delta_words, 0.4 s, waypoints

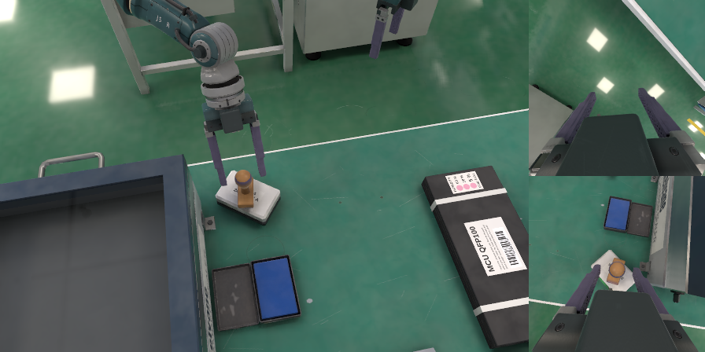R -70 648 395, 12 87 -48, -97 0 -25, 60. L 228 641 717, 0 100 0, -58 0 -81, 80. Camera 753, -4 86 51, 100 5 0

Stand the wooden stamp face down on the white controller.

R left 4 up 66 away 16 ccw 1 L up 1
